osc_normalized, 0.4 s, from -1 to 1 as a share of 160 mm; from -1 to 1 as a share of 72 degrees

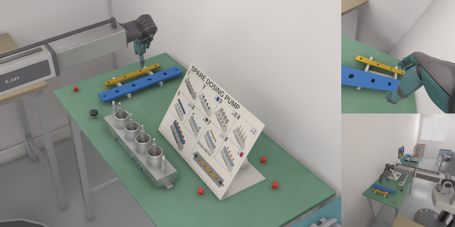R 794 154 162, 0 -1 -100, 28 96 -1, 82, tips 15 -1 122, 21 96 121, 4 96 123, -13 96 120, -28 96 101. Base. Camera 86 -1389 1220, 38 68 -63, 87 -49 -1

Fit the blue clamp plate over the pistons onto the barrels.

[0.052, 0.066, -0.414, 0.000, 0.000, 0.203, -0.76, 0.000, 0.000, 0.000, 0.000, 0.000, 0.000, 0.000, 0.000, 0.000, 0.000, 0.000, 0.000, 0.000, 0.000, 0.000, 0.000, 0.000, 0.000]
